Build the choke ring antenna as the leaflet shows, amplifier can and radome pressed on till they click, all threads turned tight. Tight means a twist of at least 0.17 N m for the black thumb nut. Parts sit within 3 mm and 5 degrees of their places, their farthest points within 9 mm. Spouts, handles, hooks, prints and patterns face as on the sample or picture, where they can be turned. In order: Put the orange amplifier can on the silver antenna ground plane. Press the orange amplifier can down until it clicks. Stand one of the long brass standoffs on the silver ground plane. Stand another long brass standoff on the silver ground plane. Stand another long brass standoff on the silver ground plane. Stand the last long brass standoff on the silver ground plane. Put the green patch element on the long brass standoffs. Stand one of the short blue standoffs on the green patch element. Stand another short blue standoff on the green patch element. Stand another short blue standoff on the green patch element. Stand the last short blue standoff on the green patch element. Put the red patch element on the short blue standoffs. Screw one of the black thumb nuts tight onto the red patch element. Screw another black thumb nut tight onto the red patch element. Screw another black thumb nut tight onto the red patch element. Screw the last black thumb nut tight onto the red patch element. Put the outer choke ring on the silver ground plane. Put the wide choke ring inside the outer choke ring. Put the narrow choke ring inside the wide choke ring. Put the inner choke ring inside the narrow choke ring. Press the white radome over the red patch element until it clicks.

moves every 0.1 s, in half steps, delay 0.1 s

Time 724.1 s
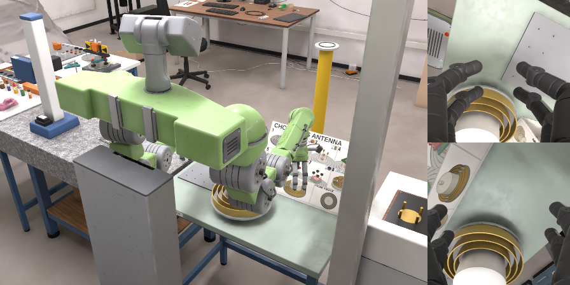C530 R573738593500600500503500400122t519431647i518569647m482569647r482431647e538683524 L466736633500600500523500597040t518528646i518472647m482472647r482528647e442694562

hold
hold
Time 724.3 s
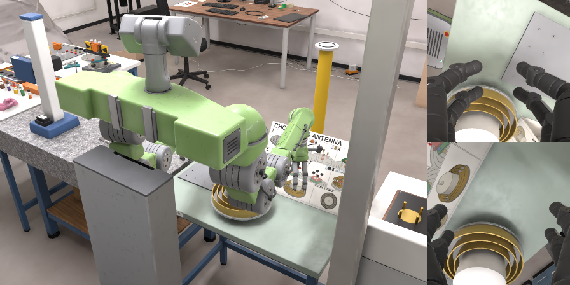C530 R573738593500600500503500400122t519431647i518569647m482569647r482431647e538683524 L466736633500600500523500597040t518528646i518472647m482472647r482528647e442694562

done
